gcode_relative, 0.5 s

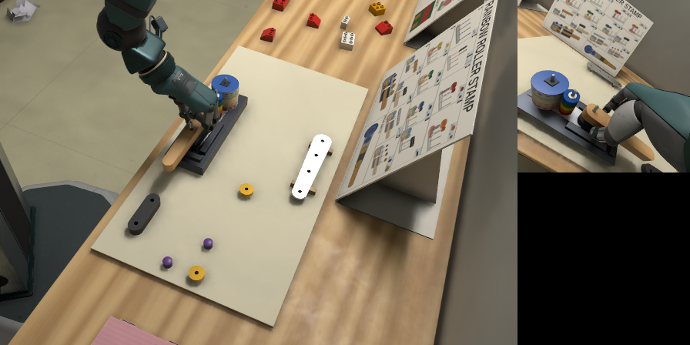R 402 -141 71, 10 13 -99, 79 -62 0, 14, tips 16 26 124, 15 66 125, 6 45 63. Base. Camera 289 -805 763, 22 59 -78, 97 -24 10

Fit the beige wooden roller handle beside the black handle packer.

G91 G1 X0.0 Y0.0 Z0.0 A0.0 B0.0 C0.0 S20.8
M100 (thumb) 0.0 -1.8 0.0
M100 (index) 0.1 3.9 0.1
M100 (middle) 0.0 -0.6 7.7
